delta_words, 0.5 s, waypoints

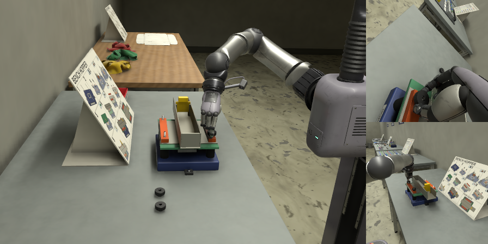R 99 413 937, 1 100 2, -23 2 -97, 9, tips 10 24 104, 14 55 105, 6 36 57, -9 34 51. Base. Camera 522, 1 38 92, 100 -4 0

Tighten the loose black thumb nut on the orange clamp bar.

R up 1 tipnear 1 cw 59 close 9t506509498i501490497m500501496r500501496 B500500500
